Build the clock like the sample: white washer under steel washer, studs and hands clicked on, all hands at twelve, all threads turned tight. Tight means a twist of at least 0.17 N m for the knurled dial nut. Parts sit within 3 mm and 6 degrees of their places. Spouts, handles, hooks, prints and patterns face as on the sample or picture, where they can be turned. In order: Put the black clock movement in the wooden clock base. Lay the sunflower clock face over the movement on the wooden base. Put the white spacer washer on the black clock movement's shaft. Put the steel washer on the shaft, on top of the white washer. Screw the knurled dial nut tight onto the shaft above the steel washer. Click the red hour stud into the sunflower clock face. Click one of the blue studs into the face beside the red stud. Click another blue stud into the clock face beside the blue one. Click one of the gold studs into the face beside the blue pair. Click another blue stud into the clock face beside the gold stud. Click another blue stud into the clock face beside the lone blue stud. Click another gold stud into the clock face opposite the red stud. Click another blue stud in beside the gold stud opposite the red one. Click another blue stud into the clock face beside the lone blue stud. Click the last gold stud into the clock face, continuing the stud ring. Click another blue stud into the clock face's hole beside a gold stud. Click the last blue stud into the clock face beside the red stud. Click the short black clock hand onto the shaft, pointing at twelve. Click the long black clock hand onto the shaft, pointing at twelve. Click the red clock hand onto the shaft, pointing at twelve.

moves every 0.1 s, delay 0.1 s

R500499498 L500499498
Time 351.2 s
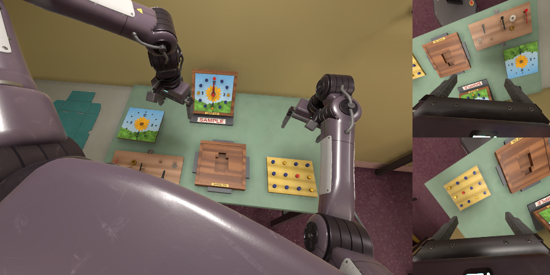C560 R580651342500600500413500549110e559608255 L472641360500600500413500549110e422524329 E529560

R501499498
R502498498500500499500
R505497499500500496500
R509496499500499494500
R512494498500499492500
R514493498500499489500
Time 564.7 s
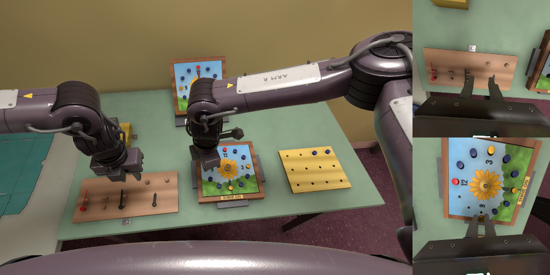C556 R499651322500600500530499405013e564551312 L445639308501600500599499510032e382542281 E500556

hold
hold
hold
hold
hold
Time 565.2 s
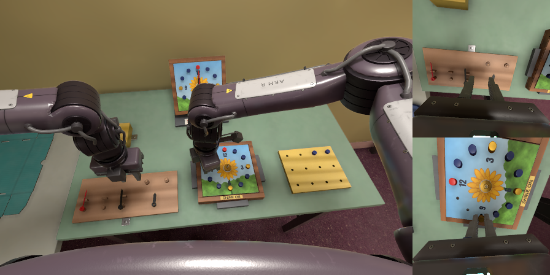C556 R499653323500600500530500405013e564551312 L445639308501600500599499510032e382542281 E500556

R502499499
hold
R502500499
hold
hold
R501501499
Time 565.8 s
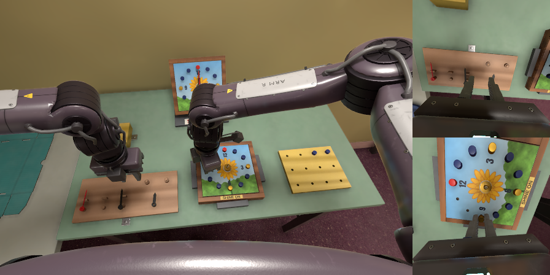C556 R499653323500600500530500405013e565551312 L445639308501600500599499510032e382542281 E500556

R501503499
R501504499
R501505499
R500505499
R501504499
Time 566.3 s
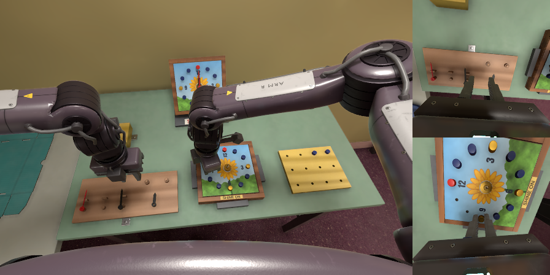C556 R499655323500600500530500405013e564553312 L445639308501600500599499510032e382542281 E500556

R501502499
hold
hold
R501505499
R501509499
R501512499
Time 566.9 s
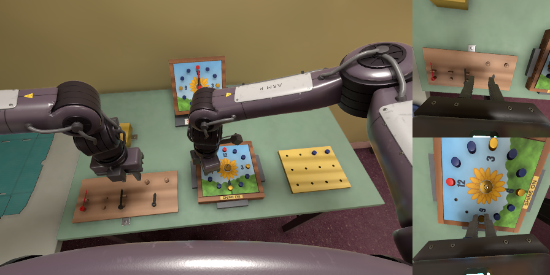C556 R499656323500600500530500405013e564554312 L445639309501600500599499510032e382542282 E500556

R501514499
hold
R501513499
R501507499
R501501499
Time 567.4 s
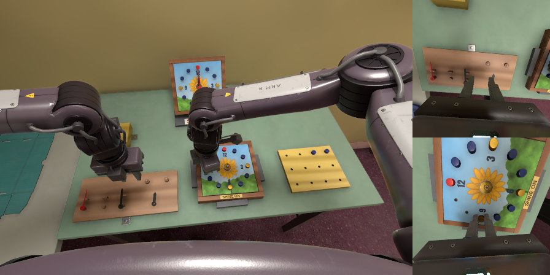C556 R499656324500600500530500405013e563554313 L444639309501600500599499510032e382542283 E500556

R501500499
hold
hold
hold
R501500499500500500511
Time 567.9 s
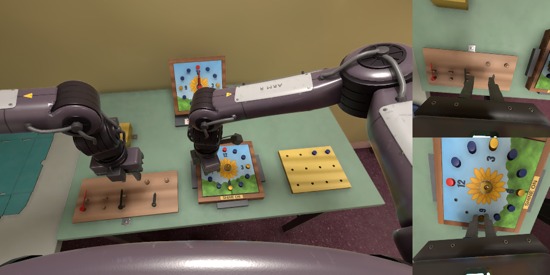C556 R499656323500600500530500405013e564553312 L445639308501600500599499510032e382542281 E500556

hold
hold
hold
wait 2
R501488499
R503477499
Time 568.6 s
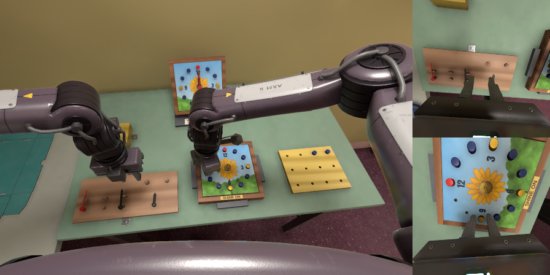C556 R499655322500600500530499405024e564553312 L445639308501600500599499510032e382542281 E500556

R511472501
R521472502
R535481505e532483492
R546493507
R550499509
